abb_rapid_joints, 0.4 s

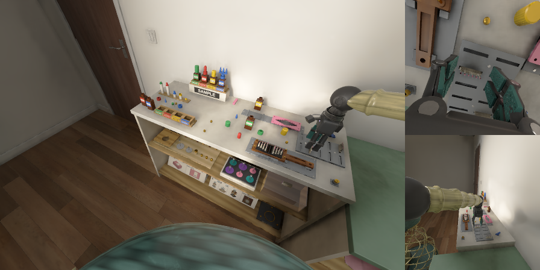R joints 128 60 41 108 -77 -71 -33, 691 -413 61, 1 0 -100, 94 -34 1, 62. Torso joints 592. Base. Head 10 45. Camera 130 12 592, 69 12 -71, 17 -99 0
MoveAbsJ [128.4,60.4,40.8,108.1,-77.2,-70.9,-32.7], vmax, fine, tool0;
g_MoveTo 62.0;
Set_torso [591.6];
Set_base [0.0,0.0,0.0];
Set_head [9.6,45.3];

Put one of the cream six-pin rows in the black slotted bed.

MoveAbsJ [127.1,60.1,40.0,108.2,-78.2,-69.0,-32.2], vmax, fine, tool0;
Set_base [0.1,0.0,0.0];
